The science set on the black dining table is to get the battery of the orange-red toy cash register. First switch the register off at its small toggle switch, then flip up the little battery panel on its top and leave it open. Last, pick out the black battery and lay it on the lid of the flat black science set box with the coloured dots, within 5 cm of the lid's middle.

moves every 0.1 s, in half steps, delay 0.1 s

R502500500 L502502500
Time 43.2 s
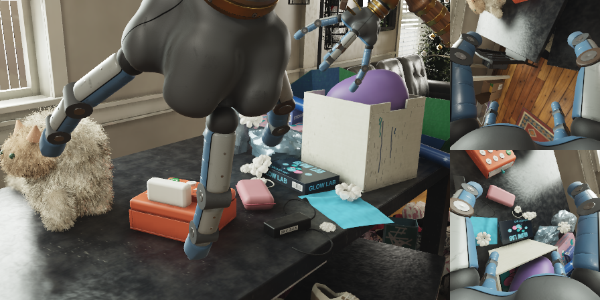C517 R574537597436575519527498596195t500390679i609500679m500609679r391500679e701550579 L482530362470573561593507537195t500610679i610500679m500390679r390500679e499446416

R502502498 Li503500499r497500499
R502502498 L502500498i513500495r487500495
Li523500489r477500489
Li529500483r471500483
Li523500484r477500484
Li514500489r486500489
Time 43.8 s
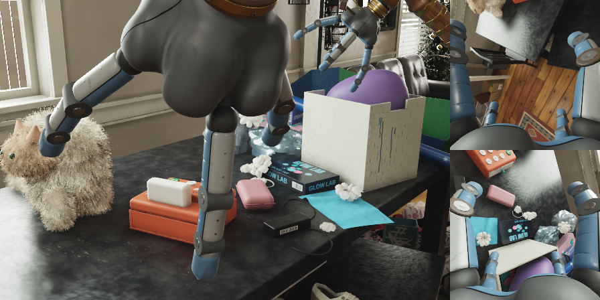C517 R573537597436575519527498596195t500390679i609500679m500609679r391500679e701550579 L482530361470573561593507537195t500610679i639500664m500390679r361500664e499446416

Li507500494r493500494
Li504500497r496500497
Lt500499500m500501500
L501506516t500494500m500506500
L498516544498502498500t500489500m500512500
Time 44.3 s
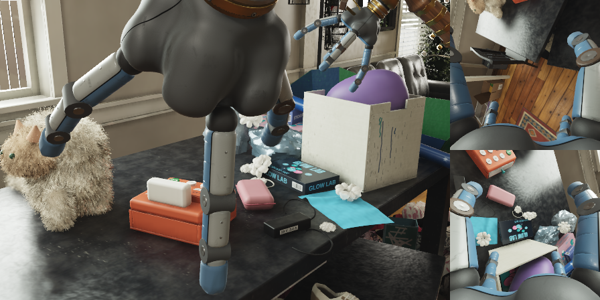C517 R573537597436575519527498596195t500390679i609500679m500609679r391500679e701550579 L482530362470573561593507537195t500609679i647500657m500391679r353500657e499446416

L493524572494502496500t500489500m500512500
L490528591492502494500t500491500m500511500e533506605
L488530601492504494500t500494500m500511500e543502608
L490532601494504494500t500495500m500511500
L490532599494504494500t500495500m500511500
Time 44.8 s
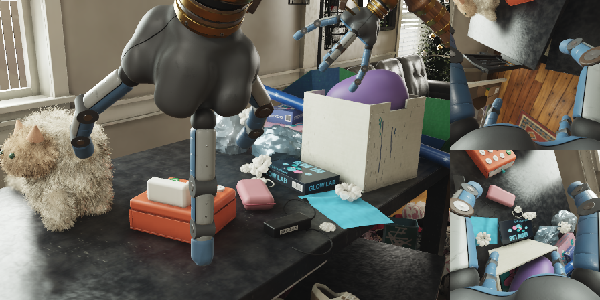C517 R573537598436575519527498596195t500390679i609500679m500609679r391500679e701550579 L479539387476578557594505534163t500593679i646500657m500411679r354500657e508449443

L488532599492504494500t500493500m500511500
L488532601492504494500t500492500m500512500e564512597
L488534601494502494500t500492500m500512500e566510587
L488532601494502494500t500492500m500512500e568512581
L486532599494504494500t500492500m500512500e570514579
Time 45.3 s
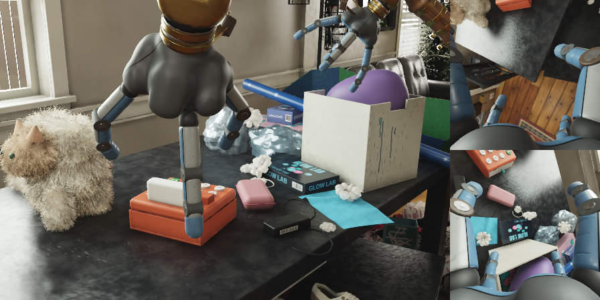C517 R574537597436575519527498596195t500390679i609500679m500609679r391500679e701550579 L475547412482583553595501531138t500583679i646500657m500426679r354500657e521453463

L486532599494504496500t500492500m500512500e569518571
L488534599494504496500t500492500m500512500e569518565
L488534599494504494500t500492500m500511500e565518557
L486534599492504494500t500490500m500505500e562520551
L486534599492504496500t500489500m500504500e560522545
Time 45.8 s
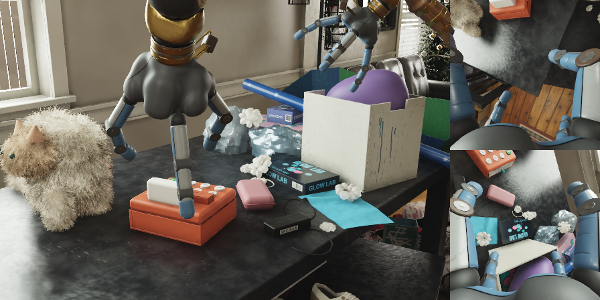C517 R574537598436575519527499596195t500390679i609500679m500609679r391500679e701550579 L471556443489588546596497527106t500569679i646500657m500443679r354500657e541459484

L486532599494502496500t500488500e556522540
L486532599494502496500t500499499m500503499e550522534
L486532599494504494500t500494498i498500502m500511497r502500502e543524530
L486534599494504494500t500496500i499500500m500501500r501500500e535526524
L486534597494504496500t500496501m500498501e531526521
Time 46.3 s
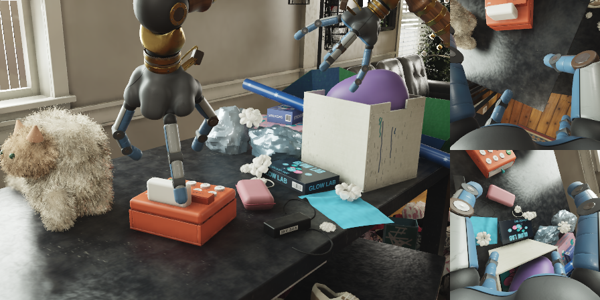C517 R574537598436575519527499596195t500390679i609500679m500609679r391500679e701550579 L468564469495591541597494525090t500560678i646500658m500450678r354500658e552465492

L486532597494504496500t500497501i501500499r499500499e527528519
L486532599494502496500i505500496r495500496e519530515
L486534599494502496500i505500496r495500496e513530511
L486532597496504496500
L486532597496504496500
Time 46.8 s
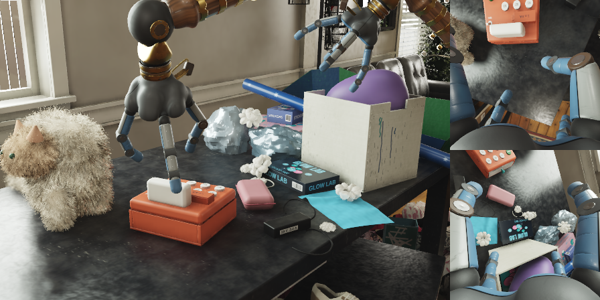C517 R574537598436575519527499596195t500390679i609500679m500609679r391500679e701550579 L465573497502594534597490522090t500555679i646500658m500446679r354500658e558473497

L486532599494504494500
L486534599494504494500e484540499
L484532597496502496500e474534493
L484532597496502496500e469540489
L484532597496504496500e457548484
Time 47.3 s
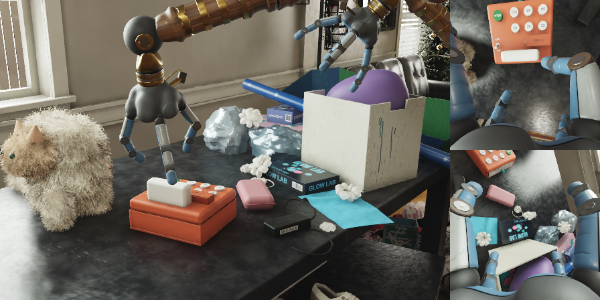C517 R574537598436575519527499596195t500390679i609500679m500609679r391500679e701550579 L461582525508596527597486520090t500555679i645500659m500446679r355500659e556484498

L486530589496504496500e451546478
L487526575496502496500
L490516548
L495506516
hold
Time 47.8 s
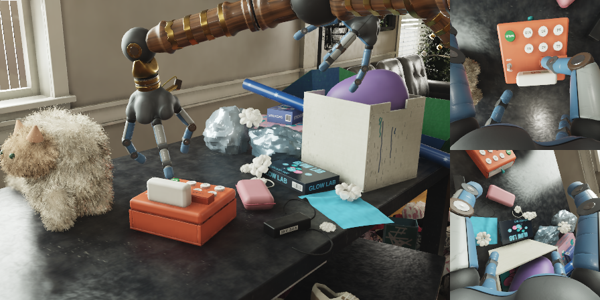C517 R573537598436575519527499596195t500390679i609500679m500609679r391500679e701550579 L458589545512597522597484518090t500555679i645500659m500446679r355500659e545496493

hold
hold
hold
hold
L500502494
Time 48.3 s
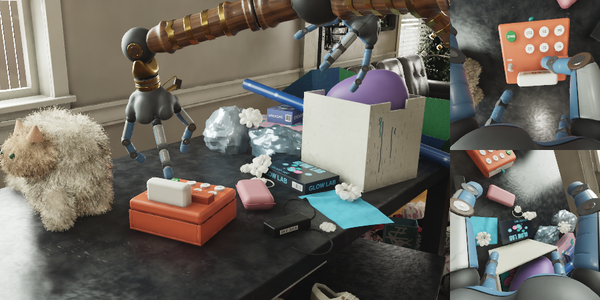C517 R574537598436575519527499596195t500390679i609500679m500609679r391500679e701550579 L458589545512597523597484518090t500555679i645500659m500446679r355500659e545496493

hold
hold
L500504498
L502526506
L503552514
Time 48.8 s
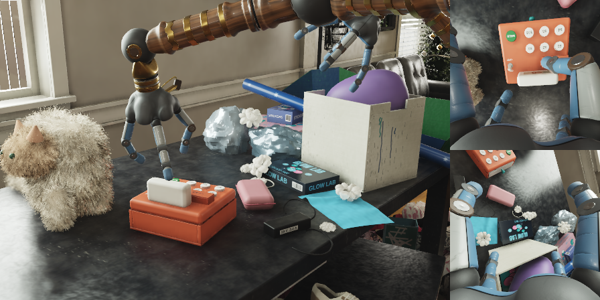C517 R574537598436575519527499596195t500390679i609500679m500609679r391500679e701550579 L458590545512597523597484518090t500555679i645500659m500446679r355500659e545496493

L503574518
L501582516500502500500e463560472
L502574510e465550472
L502556504e473538477
L506530508
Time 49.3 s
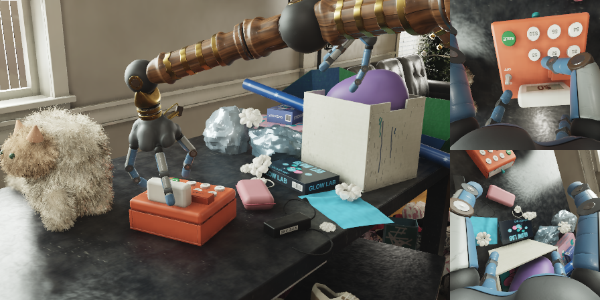C517 R573537598436575519527499596195t500390679i609500679m500609679r391500679e701550579 L459610550513597522597483517090t500555679i645500659m500446679r355500659e538510487

L511510514
L513502515
L513502513
L511502512
L508502510502500500500
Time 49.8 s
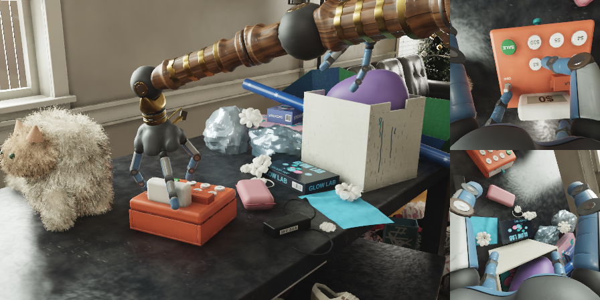C517 R574537598436575519527499596195t500390679i609500679m500609679r391500679e701550579 L461612554512597522597484518091t500555679i645500659m499445679r355500659e538512487

L504500504
L504496500
L502480496m503502499
L502460492
L502442490
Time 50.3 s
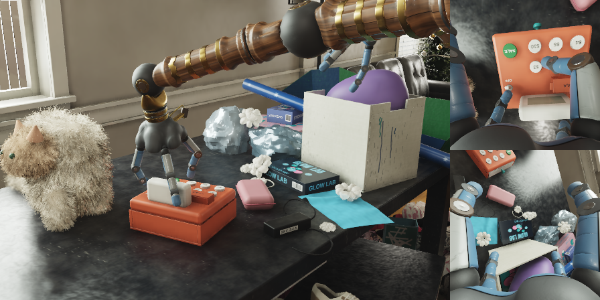C517 R574537598436575519527499596195t500390679i609500679m500609679r391500679e701550579 L461609555512597523597484518090t500555679i645500659m500445679r355500659e539511488

L504432492m500499500e508454510
L504436492
L506450494
L504474494
hold
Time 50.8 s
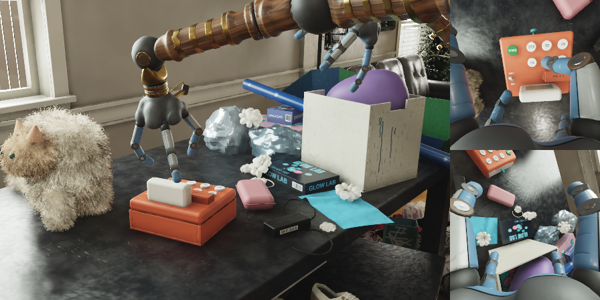C517 R574537597436575519527499596195t500390679i609500679m500609679r391500679e701550579 L462593554512597523597484518090t500555679i645500659m501445678r355500659e545499493

hold
hold
L500500496
Ri503500499r497500499
Ri512500495r488500495
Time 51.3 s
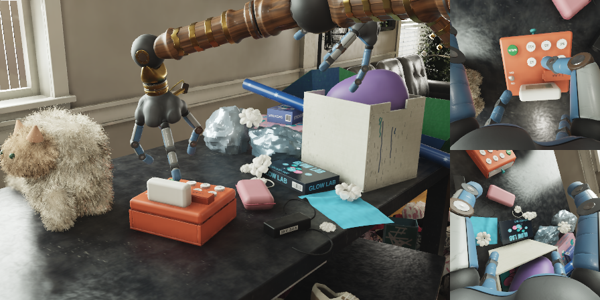C517 R574537598436575519527499596195t500390679i610500679m500609679r390500679e701550579 L462593554512597523597483518090t500555679i645500659m501445678r355500659e545500492

Ri521500490r479500490
Ri529500484r471500484
Ri521500487r479500487
Ri516500488r484500488 L502500496
Ri505500495r495500495
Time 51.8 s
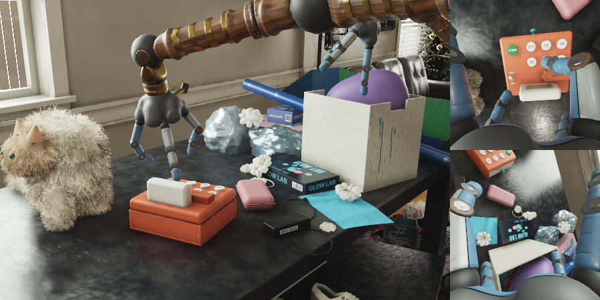C517 R574537598436575519527499596195t500390679i639500664m500609679r361500664e701550579 L462593554512597523597483518090t500555679i645500659m501445678r355500659e545500492

Ri505500496r495500496
Ri505500496r495500496
R494504492502496500500t500505500i506500495m500495500r494500495 L493492488500498500500
R479510485508488500500t500511500m500489500 L479480473500494500500
R463518478512480497500t500512500m500489500r497500497 L464466454500492500500
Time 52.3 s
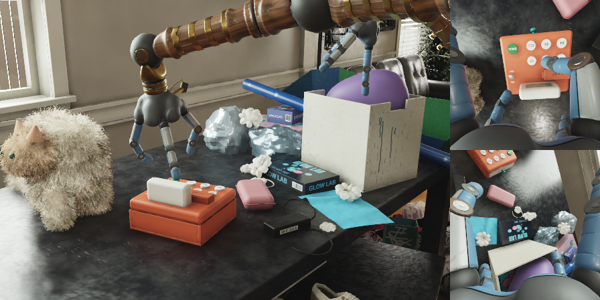C517 R573538597436574518524497597194t500393679i644500659m500607679r356500659e701550579 L461592552512597523597484519090t500555679i645500659m501445678r355500659e545499492

R453524472514472497500t500510500m500489500 L451460440500488500500e467470483
R449526470516468499500t500506500m500489500 L443460430500486500500
R447526470518468499500t500505500m500489500e472492511 L439464427500486500500
R447526470518470497500t500505500m500489500 L439470427500488500500
R447526470518470497500t500506500m500489500 L437476427500488500500
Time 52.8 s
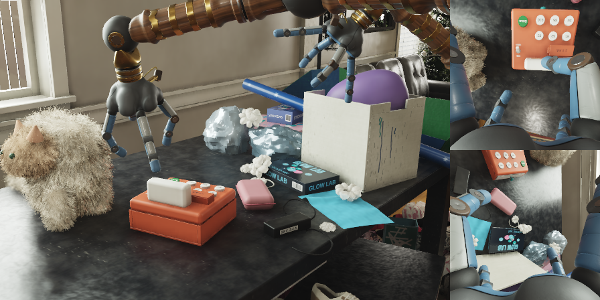C517 R559545590433574511497482598161t500407679i646500658m500588679r354500657e695550580 L446581536509597524594484530090t500555679i645500659m501445678r355500659e539492489

R447526470518468499500t500507500m500489500 L437478425500488500500e444494462
R447526468516468499500t500508500m500489500 L437482423500488500500e440490457
R449526468516468497500t500508500m500489500 L437484423500486500500
R447526468518468497500t500508500m500489500 L437486423500486500500
R447526470518468499500t500508500m500488500e457480514 L443486430500490500500
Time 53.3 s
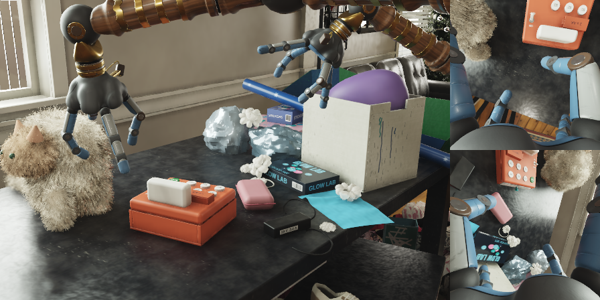C517 R544552582433575503467467589134t500419679i646500658m500572679r354500657e685548582 L428576516506597525590483541090t500555679i645500659m501445678r355500659e527490480

R447528470516470499500t500508500m500488500 L453490442500492500500
R447526470516470499500t500508500m500488500 L470494461500494500500
R447526470516468497500t500509500m500495500 L489498482
R447526470518468497500t500511500m500494500 L500500496
R449526472518470499500t500512500e446474506
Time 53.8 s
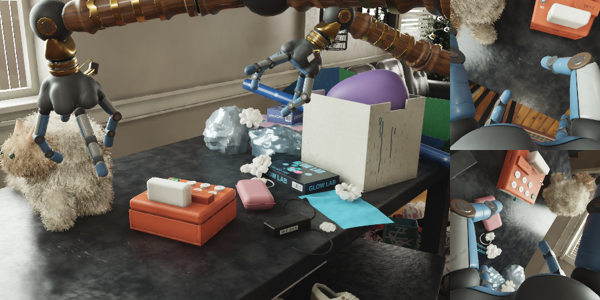C517 R528559574436576494442456568107t500432679i646500658m500558679r354500657e673544585 L419574505506597525587483546090t500555679i645500659m501445678r355500659e518491472

R449526470516470499500t500512500e446476504
R447524470516468499500t500506499i499500501m500490498r502500502e440476503
R447526468518468497500i500500499m500500499r500500501e436474501
R447526470518470497500t500502500m500501500e436476497
R447526470516470499500i501500499e434478493
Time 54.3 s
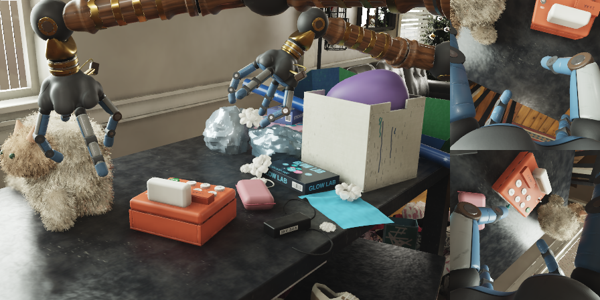C517 R514567566440579488424448539088t500444678i644500659m500551678r354500658e658537586 L419574505505597525587483546090t500555679i645500659m501445678r355500659e518491472

R447526470516470499500i505500496
R449526470518468497500i505500496r499500499
R447526470518468497500i503500497
R447526470518470499500r498500498
R447526470518470499500e429474479
